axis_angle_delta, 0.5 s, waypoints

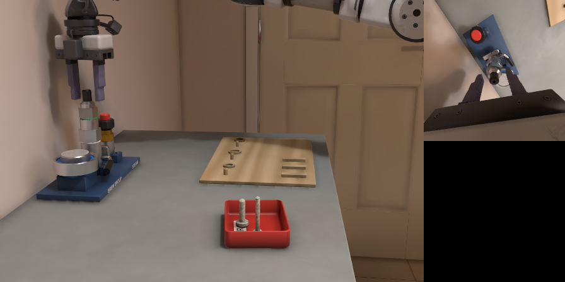R 899 55 187, 0 1 -100, -97 25 0, 50. Base. Camera 474 1038 360, 16 -95 -26, -99 -16 -2

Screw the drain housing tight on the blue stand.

position: -5.4 -0.3 10.0; gripper: 7.0
